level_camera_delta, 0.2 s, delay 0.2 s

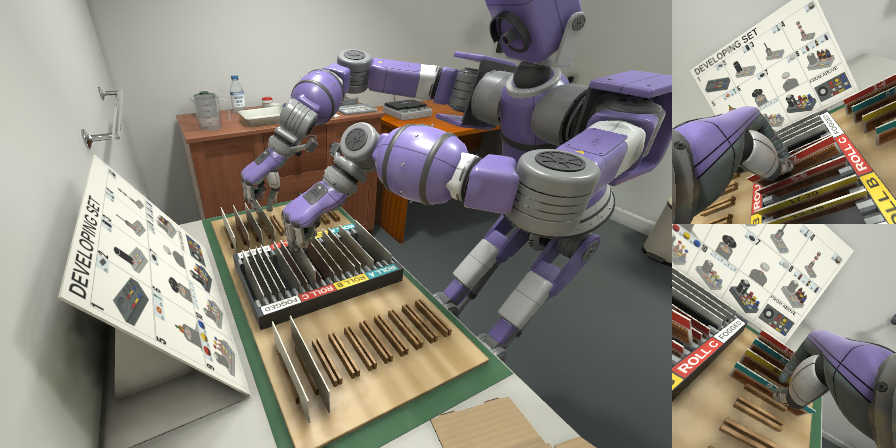R -172 413 745, 0 100 0, -90 0 -44, 3, tips 15 34 124, 16 60 125, 7 44 75, -10 40 66. L -68 395 560, -12 99 3, 83 8 54, 0, tips 15 -41 124, 17 -53 125, 6 -45 62, -10 -43 56. Base. Camera 1348, 0 52 85, 100 0 0

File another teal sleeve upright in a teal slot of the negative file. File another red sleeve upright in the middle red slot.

R500511500500500500499t500500500i500500500m500500500r500500500 L499515499496500498500t501490496i501510496m500500500r500500500
